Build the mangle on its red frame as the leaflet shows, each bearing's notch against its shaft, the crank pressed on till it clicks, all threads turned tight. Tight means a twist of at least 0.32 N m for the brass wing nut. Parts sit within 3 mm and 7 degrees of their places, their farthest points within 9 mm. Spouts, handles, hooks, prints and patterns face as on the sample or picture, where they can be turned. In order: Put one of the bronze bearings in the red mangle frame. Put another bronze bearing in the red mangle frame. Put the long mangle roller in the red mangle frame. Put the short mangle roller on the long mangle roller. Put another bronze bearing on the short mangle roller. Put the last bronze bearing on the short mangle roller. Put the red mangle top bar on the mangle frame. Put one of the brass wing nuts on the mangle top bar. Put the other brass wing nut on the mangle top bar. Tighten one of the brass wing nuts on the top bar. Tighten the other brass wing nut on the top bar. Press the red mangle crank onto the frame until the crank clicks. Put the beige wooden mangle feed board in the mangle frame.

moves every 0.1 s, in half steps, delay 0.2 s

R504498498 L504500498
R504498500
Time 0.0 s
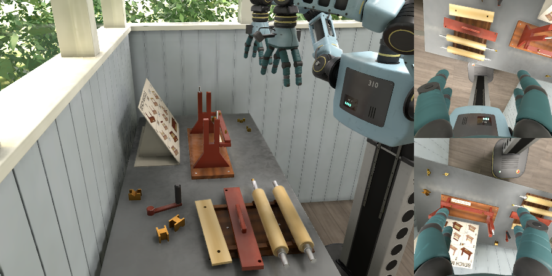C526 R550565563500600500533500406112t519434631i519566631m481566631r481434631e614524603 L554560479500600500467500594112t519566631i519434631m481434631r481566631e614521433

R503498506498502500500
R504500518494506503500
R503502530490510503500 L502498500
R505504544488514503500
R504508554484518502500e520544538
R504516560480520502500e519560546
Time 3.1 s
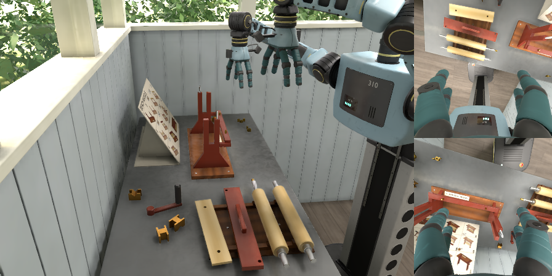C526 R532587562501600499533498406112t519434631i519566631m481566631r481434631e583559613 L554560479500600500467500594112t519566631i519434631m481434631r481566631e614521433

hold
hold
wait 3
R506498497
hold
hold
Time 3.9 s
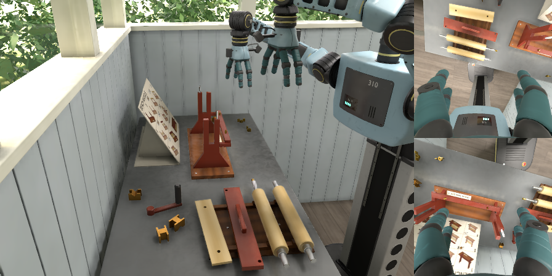C526 R532586562500600500533500406112t519434631i519566631m481566631r481434631e583558612 L554560479500600500467500594112t519566631i519434631m481434631r481566631e614521433

hold
hold
B501498498
B506492491
B514483481
B522474471
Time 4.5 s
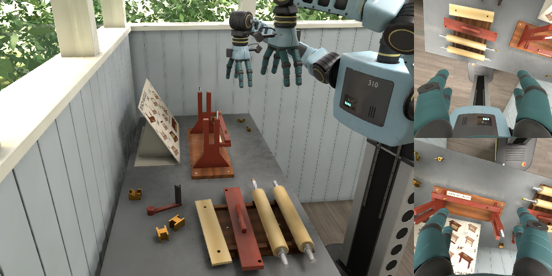C526 R532586562500600500533500406112t519434631i519566631m481566631r481434631e583558613 L554560479500600500467500594112t519566631i519434631m481434631r481566631e613521433

B528465462
B533457454
B536452448
B538450445
B539449444
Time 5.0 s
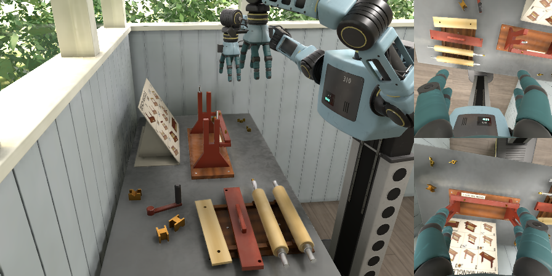C526 R523586586500600500522500402112t519434631i519566631m481566631r481434631e580558631 L535560501500600500478500598112t519566631i519434631m481434631r481566631e588521449

B539449445
B537452448
B533457453
B528463460
B522471468
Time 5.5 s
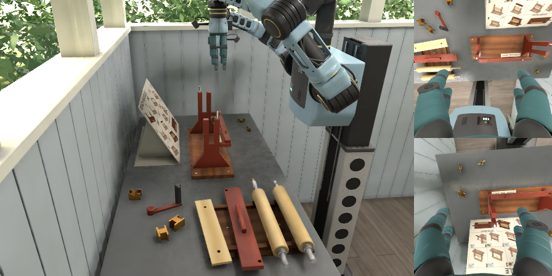C526 R515587633500600500501500400112t519434631i519566631m481566631r481434631e580559664 L509560547500600500499500600112t519566631i519434631m481434631r481566631e551521484

B515481478
B508491489
hold
hold
hold
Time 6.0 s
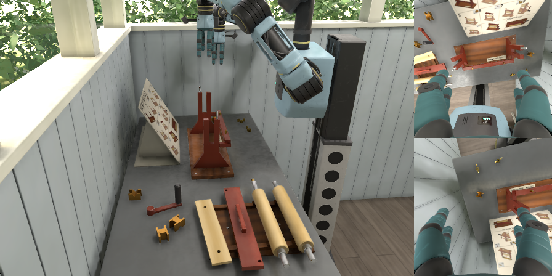C526 R515587656500600500491500400112t519434631i519566631m481566631r481434631e583558680 L500560572500600499509501600112t519566631i519434631m481434631r481566631e535520503

hold
hold
hold
hold
hold
